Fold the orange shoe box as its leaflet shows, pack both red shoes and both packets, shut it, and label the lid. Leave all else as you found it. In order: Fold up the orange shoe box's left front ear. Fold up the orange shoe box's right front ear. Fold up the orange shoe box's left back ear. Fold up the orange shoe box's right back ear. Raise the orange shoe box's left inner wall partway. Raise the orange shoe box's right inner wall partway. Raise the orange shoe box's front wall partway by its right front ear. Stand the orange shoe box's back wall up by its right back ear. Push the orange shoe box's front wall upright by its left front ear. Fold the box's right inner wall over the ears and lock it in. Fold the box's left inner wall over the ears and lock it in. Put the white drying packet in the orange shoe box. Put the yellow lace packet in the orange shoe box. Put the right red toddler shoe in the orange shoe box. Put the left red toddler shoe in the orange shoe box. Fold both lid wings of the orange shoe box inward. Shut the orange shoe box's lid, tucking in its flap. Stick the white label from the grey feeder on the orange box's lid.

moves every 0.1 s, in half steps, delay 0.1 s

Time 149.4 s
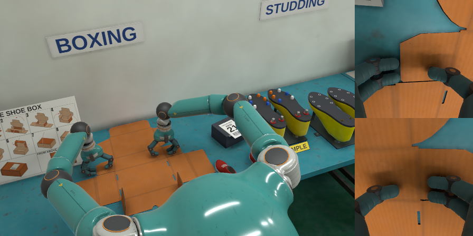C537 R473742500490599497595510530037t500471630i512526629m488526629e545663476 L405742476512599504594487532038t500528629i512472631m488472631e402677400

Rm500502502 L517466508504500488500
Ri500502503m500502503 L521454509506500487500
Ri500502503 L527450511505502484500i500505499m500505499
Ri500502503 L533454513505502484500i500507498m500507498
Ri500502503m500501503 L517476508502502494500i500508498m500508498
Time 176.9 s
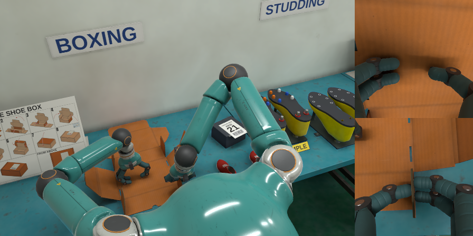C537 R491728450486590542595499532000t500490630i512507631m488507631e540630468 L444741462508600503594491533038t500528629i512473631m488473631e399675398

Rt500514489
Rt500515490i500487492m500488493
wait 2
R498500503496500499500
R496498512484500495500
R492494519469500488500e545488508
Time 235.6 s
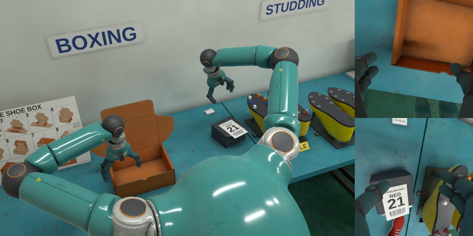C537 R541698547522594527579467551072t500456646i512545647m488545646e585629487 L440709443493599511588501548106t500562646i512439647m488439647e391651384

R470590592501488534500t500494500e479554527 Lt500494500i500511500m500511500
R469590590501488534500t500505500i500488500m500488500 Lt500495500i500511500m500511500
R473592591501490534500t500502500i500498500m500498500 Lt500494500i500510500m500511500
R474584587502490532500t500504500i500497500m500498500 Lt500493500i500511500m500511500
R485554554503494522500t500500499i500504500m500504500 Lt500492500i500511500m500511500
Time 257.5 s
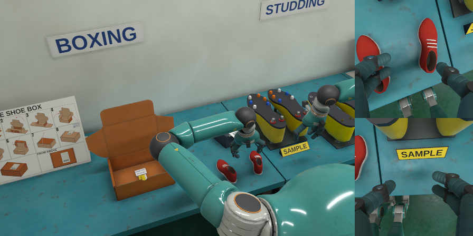C537 R618708481493597523595500532055t500463645i512535647m488536647e690628451 L567719472517594529599484493067t500543646i512458647m488458646e487662424

L525508504
L500500500
hold
hold
hold
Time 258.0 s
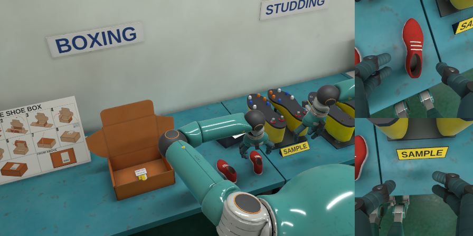C537 R618708481493597523595500532055t500463645i512535647m488536647e691628451 L568719472518594530598484493067t500543646i512458647m488458646e489663425

L505520509500498500500t500502500i500499500m500498500
L509538517500496500500
L509546520500496500500
L509544517i500499500
L509544515
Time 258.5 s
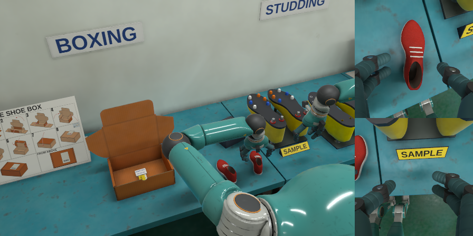C537 R618708481493597523595500532055t500463645i512535647m488536647e691628451 L570728476517594530599484495070t500544646i512457647m488457646e492668427

L507542513t500496500i500504500m500504500
L507532511t500495500i500505500m500505500
L505522507t500495500i500505500m500505500
L502510504t500495500i500505500m500505500
Lt500495500i500505500m500505500
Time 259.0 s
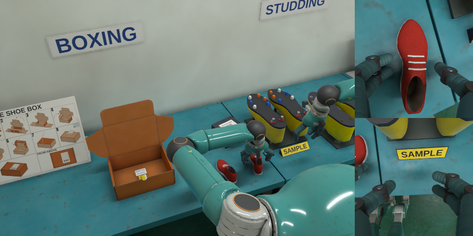C537 R618708481493597523595500532055t500463645i512535647m488536647e691628451 L571736478517594531599484495060t500539646i512462647m488462646e495673428

Lt500495500i500505500m500505500
Lt500495500i500505500m500505500
Lt500495500i500505500m500505500
Lt500495500i500505500m500505500
Lt500495500i500505500m500505500
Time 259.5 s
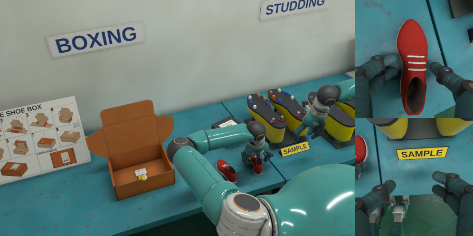C537 R618708481493597523595500532055t500463645i512535647m488536647e691628451 L571736478517594531599484495045t500532646i512469647m488469647e495673428

Lt500494500i500505500m500505500
Lt500494500i500505500m500505500
Lt500494500i500505500m500505500
Lt500499500i500501500m500505500
Lm500505500
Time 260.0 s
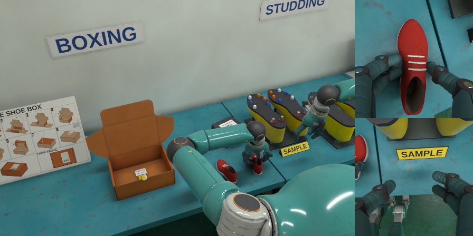C537 R618708481493597523595500532055t500463645i512535647m488536647e691628451 L571735478517594531599484495034t500526646i512474647m488476647e495673428

Lt500496499i500503499m500501500
Lt500491498i500506499m500502499
L500498500t500488496i500508498m500505498
L500486500t500488496i500509498m500507498
L493468499m500508498
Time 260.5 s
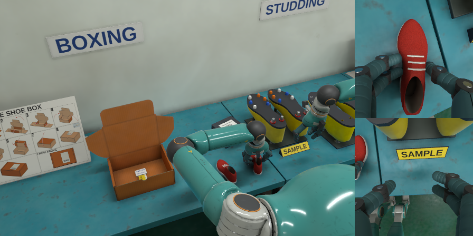C537 R618708481493597523595500532055t500463645i512535647m488536647e691628451 L571734478517594531599484495031t500523645i512474647m488476647e495672428

L460442496500496500500i500510498
L419422492500492500500
L396420489500490500500
L388430487500490500500
L382444488499490502500
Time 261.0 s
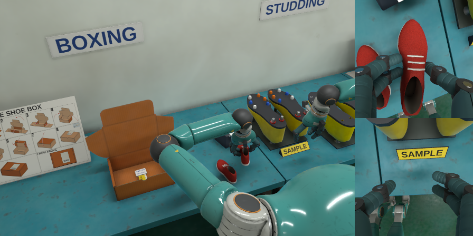C537 R618708481493597523595500532055t500463645i512535647m488536647e691628451 L547715476515593532599484503030t500523645i512475647m488477647e479661417

L376456485499488502500e427466424
L373470486498488499500e432472418
L370478486500488500500e439480416
L369486485499488502500e448486418
L369488485499488502500e455486418
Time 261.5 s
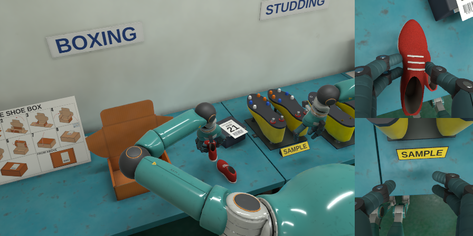C537 R618708481493597523595500532055t500463645i512535647m488536647e690628451 L516708472511594533598484513030t500523645i512475647m488477647e461655395

L368488486500488500500e462486419
L369492485500488500500e472486426
L369494485500488500500
L368502486499488502500
L368510486499488502500
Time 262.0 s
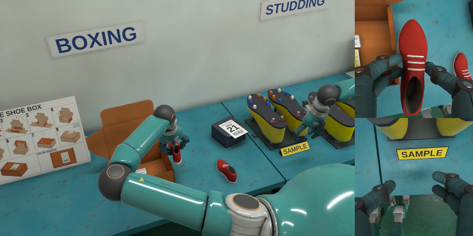C537 R618708481493597523595500532055t500463645i512535647m488536647e690628451 L480706467507594534596484524030t500523645i512475647m488477647e454652376

L378512487500488500500
L425508491
hold
L500500500t500491498i500509497
hold
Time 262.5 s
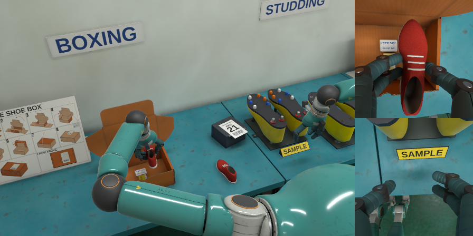C537 R618708481493597523595500532055t500463645i512535647m488536647e690628451 L463708465506594534594484528030t500523645i512475647m488477646e453652371

L502504501
L500526510
L499550517
L500568513
L501576506
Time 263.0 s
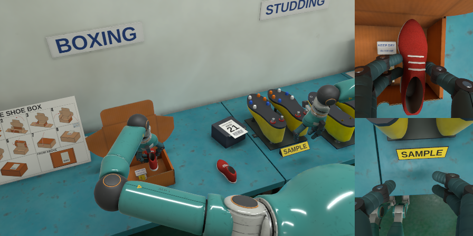C537 R618708481493597523595500532055t500463645i512535647m488536647e690628451 L463717467506594534595484529030t500523646i512475647m488477646e453656374

L500576500
L500572500e501520506
L500556500
L500536500
L501520498
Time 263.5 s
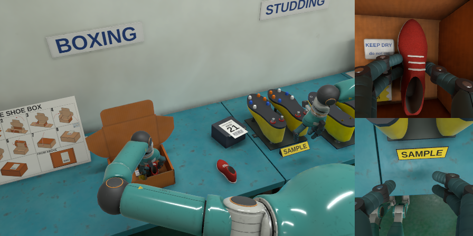C537 R618708481493597523595500532055t500463645i512535647m488536647e690628451 L463734468506594534595484528030t500523646i512475647m488477646e453662376

hold
L500500500
hold
Lt500493498i500506498m500505498
Lt500498499i500502499m500502499
Lt500501500i500499500m500499500
Lt500502500i500498500m500498500
Lt500503500i500497500m500496500
Lt500504500i500496500m500495500
Lt500506500i500494500m500495500
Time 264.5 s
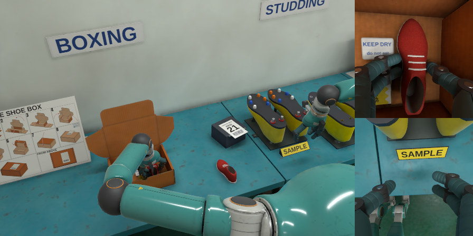C537 R618708481493597523595500532055t500463645i512535647m488536647e690628451 L463735468506594534595484528039t500528646i512471646m488473646e453662376

Li500497500m500496500
Lm500496500
hold
hold
Lm500498501
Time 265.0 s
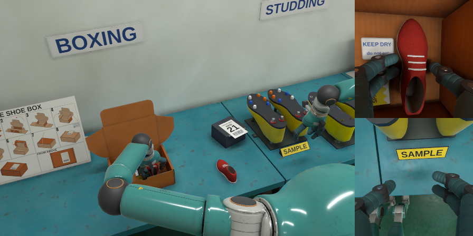C537 R618708481493597523595500532055t500463645i512535647m488536647e690628451 L463735468506594534595484528046t500532646i512469646m488469646e453662376

L500496500
L500478500
L500456497m500501500
L499432494
L499414492
L500402490
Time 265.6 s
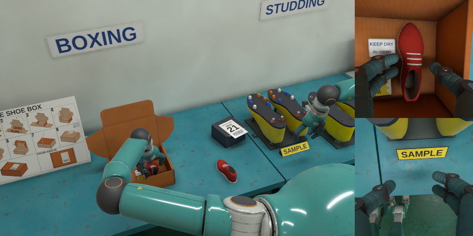C537 R618708481493597523595500532055t500463645i512535647m488536647e690628451 L463721466505594534594484529046t500532646i512469646m488469647e453657373

L509406489t500504500i500496500m500496500
L553446491498498506500t500512500i500488500m500488500
L602492494496494512500t500512500i500488500m500488500
L625516497494492513500i500491500e513498551
L628518500494492513500
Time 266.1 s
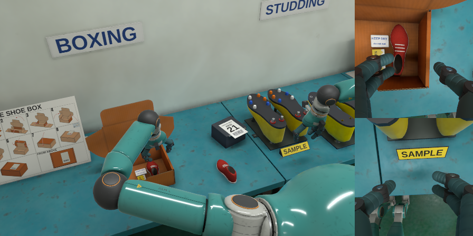C537 R618708481493597523595500532055t500463645i512535647m488536647e690628451 L480710465498595532594491532068t500544646i512458647m488458647e454652377

L628518497494492513500
L628518497494492513500
L626518499494492513500
L626518499494492513500
L628518497496492512500e582508609
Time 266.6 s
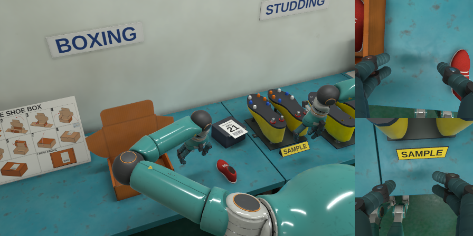C537 R618708481493597523595500532055t500463645i512535647m488536647e690628451 L515715464483595527592506539071t500545646i512456647m488457647e466656403

L628518497494492511500
L626518499494490513500
L618518497494492513500
L574510497497496507500
L527504498
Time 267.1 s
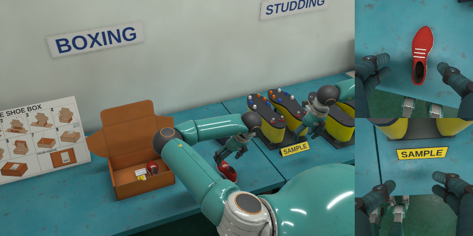C537 R618708481493597523595500532055t500463645i512535647m488536647e690628451 L544719464471593521588517544071t500545646i512456647m488457647e491659426

L500500500
hold
hold
hold
L492520501500506500500
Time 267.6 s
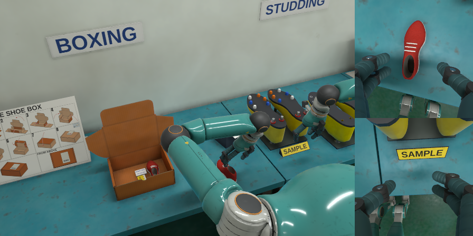C537 R618708481493597523595500532055t500463645i512535647m488536647e690628451 L544719464471594521588517545071t500545646i512456647m488457647e491659426

L483540502500510500500
L482548506
L485544509
L487542510500502500500
L487540510t500496500i500504500m500504500
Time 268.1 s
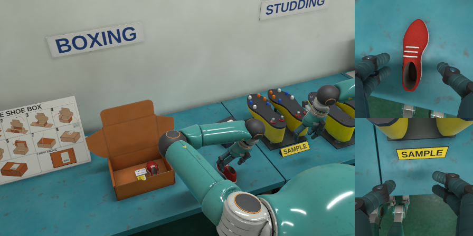C537 R618708481493597523595500532055t500463645i512535647m488536647e690628451 L540730466472594522590517540071t500545646i512456647m488457647e489665425

L491532508t500495500i500505500m500505500
L493522505i500505500
L498510503t500495500i500505500m500505500
Lt500495500i500505500m500505500
Lt500495500i500505500m500505500
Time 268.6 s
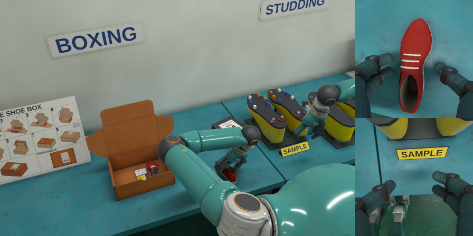C537 R618708481493597523595500532055t500463645i512535647m488536647e690628451 L539735467472594522590517540057t500538646i512463647m488463647e488668424

Lt500495500i500505500m500505500
Lt500495500i500505500m500505500
Lt500494500i500505500m500506500
Lt500494500i500505500m500506500
Lt500494500i500505500m500506500
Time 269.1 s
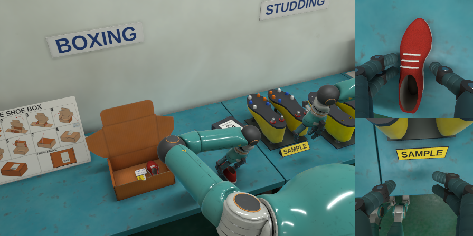C537 R618708481493597523595500532055t500463645i512535647m488536647e690628451 L539735467472594522590517540044t500531646i512469647m488470647e488668424

Lt500494500i500505500m500506500
Lt500494500i500505500m500506500
Lt500494500i500505500m500506500
Lt500497500i500505500m500506500
Lt500496499i500502500m500503499
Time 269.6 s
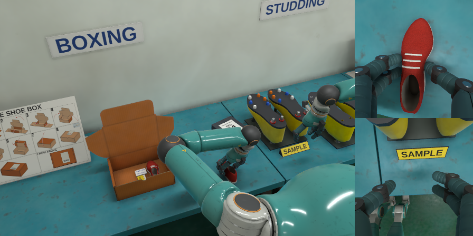C537 R618708481493597523595500532055t500463645i512535647m488536647e690628451 L539735467472594522590517540030t500524646i512475647m488477647e488668424

Lt500492497i500505498m500505498
L500498500t500489496i500507498m500507497
L500486500
L494468501t500489497i500508498m500509498
L464444497m500508498
L431424493
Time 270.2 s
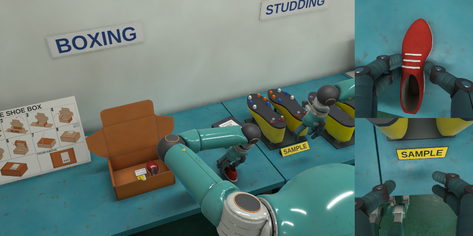C537 R618708481493597523595500532055t500463645i512535647m488536647e690628451 L536729467472594522590517540027t500522646i512476647m488478647e485664422

L409420492
L399430491
L392444491
L388456490e435464418
L383468489
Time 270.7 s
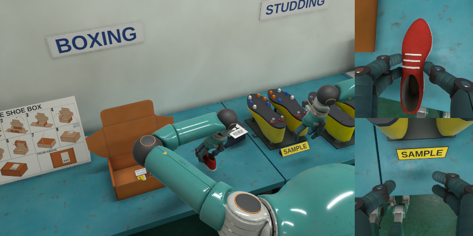C537 R618708481492597523595500532055t500463645i512535647m488536647e690628451 L508711464473594522590517540027t500522646i512476647m488478647e467652404

L381476489500502500500
L379484488
L379486488
L378490489
L379490491500500503500
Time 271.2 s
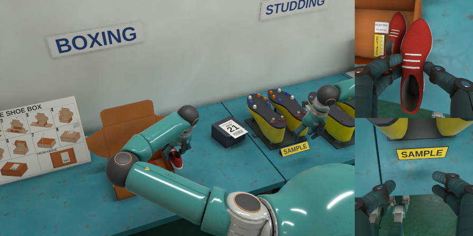C537 R618708481493597523595500532055t500463645i512535647m488536647e690628451 L476707460473594522591516539027t500521646i512476647m488478647e456649382

L378494489
L379500488
L379508488e490496461
L388512490500502500500e497496469
L431508493
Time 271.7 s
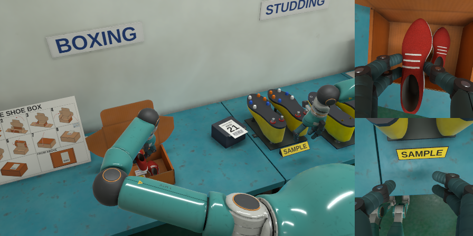C537 R618708481493597523595500532055t500463645i512535647m488536647e690628451 L446707457473594522590517539027t500521646i512476647m488478647e453648370

L477504497
hold
hold
L502500501
hold
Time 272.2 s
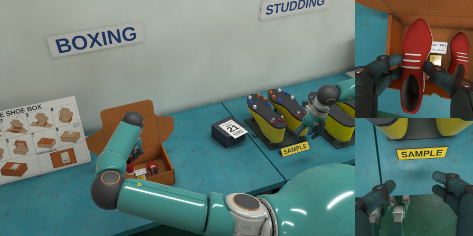C537 R618708481493597523595500532055t500463645i512535647m488536647e690628451 L440708457473594522591517538027t500521646i512476647m488478647e453648369

hold
L502498501
hold
L502500501
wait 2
L494524508
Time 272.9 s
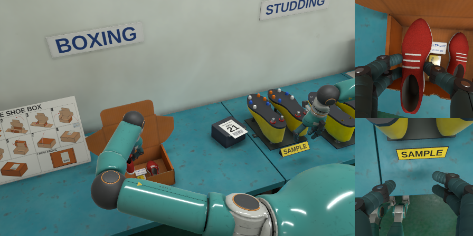C537 R618708481493597523595500532055t500463645i512535647m488536647e690628451 L441708457473594522591517538027t500521646i512476647m488478647e453648370

L487552513
L490570510
L496576505
L500578500
L500572500
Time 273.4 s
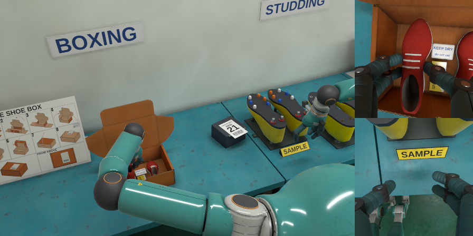C537 R618708481493597523595500532055t500463645i512535647m488536647e690628451 L439726459473594522591517538027t500521646i512476647m488478647e453655373

L500554500
L500536500
L500518500
hold
hold
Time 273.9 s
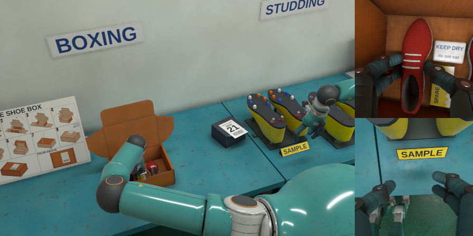C537 R618708481493597523595500532055t500463645i512535647m488536647e690628451 L439734459473594522591517538027t500521646i512476647m488478647e453659374

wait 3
L500500497
hold
hold
L500498500
hold
Lt500493497i500506498m500506498
L500500500t500497499i500502499m500502499
Lt500501500i500499500m500499500
Lt500502500i500498500m500498500
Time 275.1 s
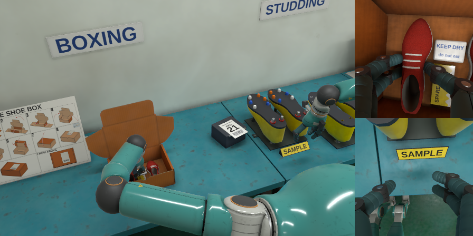C537 R618708481493597523595500532055t500463645i512535647m488536647e690628451 L439734459473594522591517538029t500523646i512475646m488478647e453659374

Lt500503500i500497500m500497500
Lt500504500i500496500m500496500
Lt500508500i500493500m500493500
Lt500506500i500497500
Lt500505500
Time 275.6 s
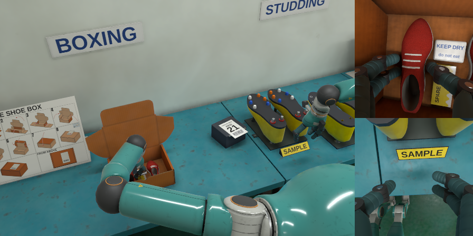C537 R618708481493597523595500532055t500463645i512535647m488536647e690628451 L439734459473594522591517538042t500530646i512469647m488471647e453659374

hold
Lt500503500
hold
L500498500
L500480500
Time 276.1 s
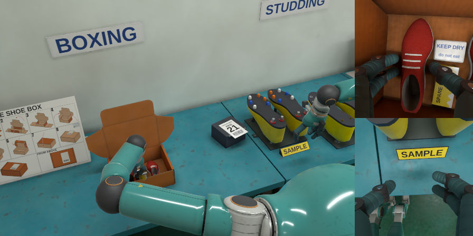C537 R618708481493597523595500532055t500463645i512535647m488536647e690628451 L439734458473594522591517538046t500532646i512469647m488469647e453658374

L500456500
L502430497t500499500
L505414494
L507402491
L509404492e501462486
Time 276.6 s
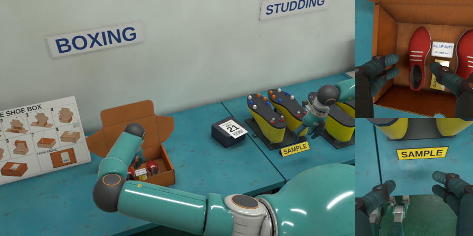C537 R618708481493597523595500532055t500463645i512535647m488536647e690628451 L440715457473594523591517538046t500532646i512469647m488469647e453652370

L507438495
L501478498
hold
hold
hold
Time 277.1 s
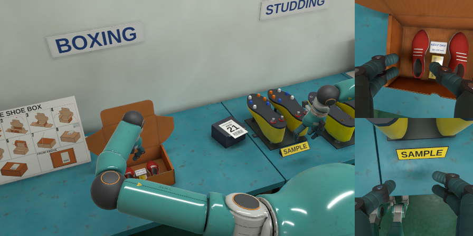C537 R618708481493597523595500532055t500463645i512535647m488536647e690627451 L441707457473594522591517538046t500532646i512469647m488469647e453648369

B501503500
B502507501
B503511502
B504515503
B504519504
B505523505
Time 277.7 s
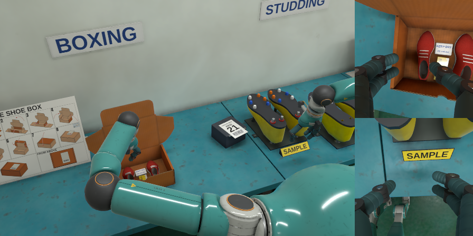C537 R610708481492597522595500532055t500463645i512535647m488536647e683627451 L433707455473594522590517539046t500532646i512469647m488469647e446648368

B507526505
B508529506
B508532506
B508535506
B509536507
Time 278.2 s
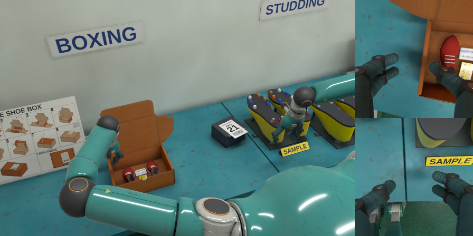C537 R593708480492597522594500534055t500463645i512535647m488536647e664627451 L417707450472594521590517541046t500532646i512469647m488469647e429648363

B509537507
B509538507
B509538507
B509538508
B509537508
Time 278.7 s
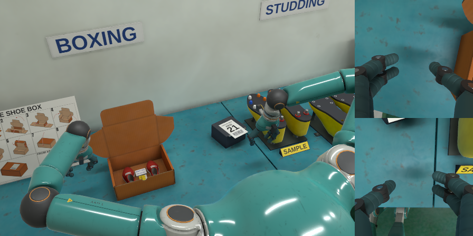C537 R566708477491597522593500537055t500463645i512535647m488536647e640627451 L391707442472594521588517543046t500532646i512469647m488469647e408648356

B509535507
B508533506
B508531506
B507528505
B506525505
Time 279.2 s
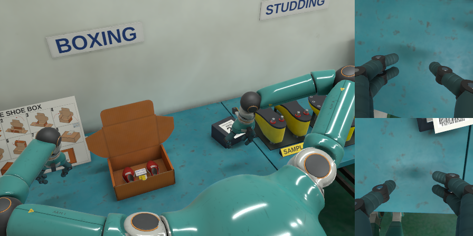C537 R547708475491597522592500539055t500463645i512535647m488536647e620627450 L372707436471594520587517545046t500532646i512469647m488469647e390648350

B505521504
B504517503
B503513502
B502509502
B502505501
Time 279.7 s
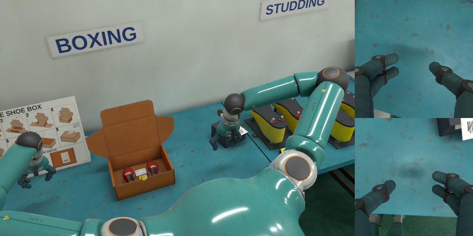C537 R535708473491597522592500540055t500463645i512535647m488536647e610627450 L361707432471594520587517547046t500532646i512469647m488469647e382648346

hold
hold
hold
hold
hold
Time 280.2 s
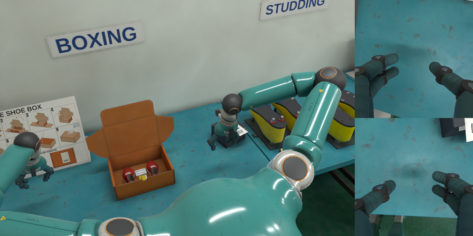C537 R535708473491597522592500540055t500463645i512535647m488536647e610627450 L361707432471594520587517547046t500532646i512469647m488469647e381648347

hold
hold
R465474521505480504500t500505500i500495500m500495500 L532474528504526498500t500495500i500505500m500505500
R428448542511460506500t500511500m500489500 L562450557508550496500
R412438550512454507500t500505500i500495500m500495500 L575440570509560495500t500498500i500501500m500502500
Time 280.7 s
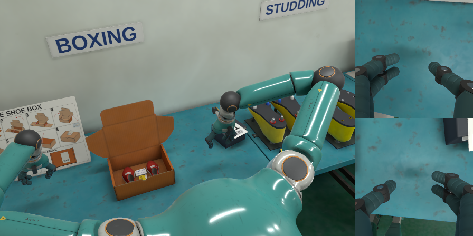C537 R525701479484596524582500557044t500470646i512532647m488530647e606626451 L369700440478593529596514525038t500528646i512473647m488473647e381648348

R412440550514454508500t500505500i500494500m500494500 L575442570509560495500t500493498i500505499m500506499
R413440551514454508500t500503500i500494500m500496500e452484515 L573442569509560495500t500499500i500501500m500501500
R416440551514452508500t500504499i500497499m500497499e450484514 L574442567511560493500t500493498i500505499m500505499
R414438549514452508500t500511497i500493498m500492498 L573440569511560493500t500501500i500500501m500499500
R413440551514452508500t500501500i500499500m500499500 L573440571509562495500m500499500
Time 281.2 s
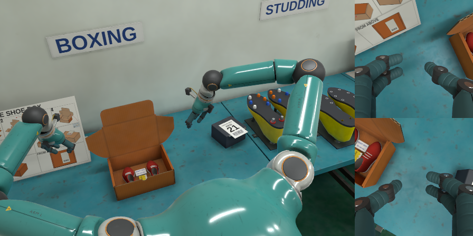C537 R503686492468592524554497584032t500476645i512525646m488524646e592622456 L388686458502591542597509476030t500523644i512476646m488476646e384647360

R415442552514452508500 L572442570509562495500t500503501
R421444547514456508500i500501501 L568446565511556496500
R452464528509474505500 L543466539507534498500
R483488509504490501500 L516490512503512500500
L500498500
